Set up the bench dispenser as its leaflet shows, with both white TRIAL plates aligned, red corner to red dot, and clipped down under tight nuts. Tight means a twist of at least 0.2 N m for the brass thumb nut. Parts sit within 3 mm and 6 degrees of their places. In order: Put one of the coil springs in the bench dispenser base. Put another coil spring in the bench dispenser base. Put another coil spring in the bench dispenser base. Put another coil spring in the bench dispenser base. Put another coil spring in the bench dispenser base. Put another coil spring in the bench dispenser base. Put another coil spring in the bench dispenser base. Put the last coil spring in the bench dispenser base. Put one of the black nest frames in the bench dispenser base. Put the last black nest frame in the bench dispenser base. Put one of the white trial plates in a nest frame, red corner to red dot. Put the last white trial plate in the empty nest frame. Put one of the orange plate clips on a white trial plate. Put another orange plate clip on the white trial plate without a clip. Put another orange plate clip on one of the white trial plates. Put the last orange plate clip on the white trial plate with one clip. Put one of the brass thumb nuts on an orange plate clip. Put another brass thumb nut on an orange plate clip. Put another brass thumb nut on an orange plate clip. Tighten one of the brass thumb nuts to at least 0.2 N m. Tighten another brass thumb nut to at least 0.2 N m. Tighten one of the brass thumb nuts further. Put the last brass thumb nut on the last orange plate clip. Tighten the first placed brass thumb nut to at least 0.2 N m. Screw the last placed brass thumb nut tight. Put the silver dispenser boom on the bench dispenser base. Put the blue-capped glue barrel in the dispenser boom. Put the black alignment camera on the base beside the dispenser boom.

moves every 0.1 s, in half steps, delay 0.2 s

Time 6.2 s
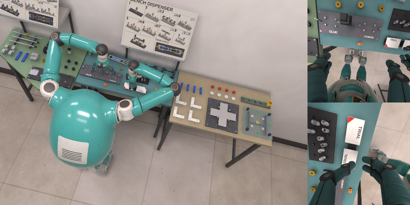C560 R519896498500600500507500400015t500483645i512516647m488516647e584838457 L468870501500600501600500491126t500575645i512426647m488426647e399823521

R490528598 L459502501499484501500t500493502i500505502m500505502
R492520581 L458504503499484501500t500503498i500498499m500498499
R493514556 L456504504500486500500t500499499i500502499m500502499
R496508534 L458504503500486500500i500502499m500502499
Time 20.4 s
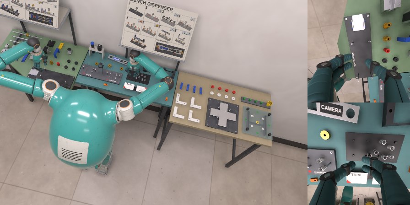C560 R523901524500600500600500497015t500483645i512515646m488515646e575847472 L366880508500600500537500593030t500524646i512477646m488477646e321824449

R553508528501456501500
R535506518501470499500
R520504510501480499500
R512502505500488500500
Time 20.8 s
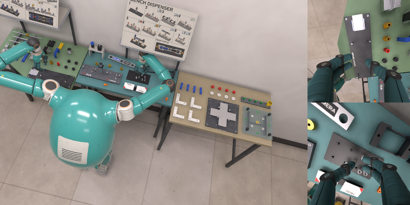C560 R537903531500600500593500537015t500483645i512516646m488515646e578848468 L366880508500600500537500593030t500524646i512477646m488477646e321824449

R507500504
R503500503500498500500
hold
hold
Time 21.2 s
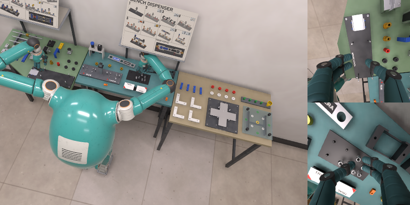C560 R540904532500600500590500544015t500483645i512516646m488515646e578848468 L366880508500600500537500593030t500524646i512477646m488477646e321824449

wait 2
R497508500501504499500
R494518498501508499500
R494524498501508499500
R497526500
